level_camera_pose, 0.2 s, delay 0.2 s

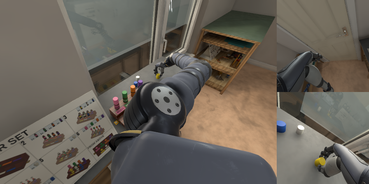R 160 587 756, 0 100 0, -59 0 81, 20, tips 15 29 124, 25 64 125, 5 63 125, -9 40 60, -21 40 54. L -452 148 -305, 0 100 0, 97 0 -22, 96, tips 15 12 123, 21 -106 124, 4 -106 125, -13 -107 122, -28 -104 102. Base. Head -77 46. Camera 623, 0 72 69, 100 0 0
R540647439500600500441500581020t500500500i500500500m500500500r500500500l500500500 L387537174500600500597500478096t500500500i500500500m500500500r500500500l500500500 B500500500 E500500

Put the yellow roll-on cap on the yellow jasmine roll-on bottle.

R536628435500600500429500570005t503528489i498486495m500486494r500500497l500500498
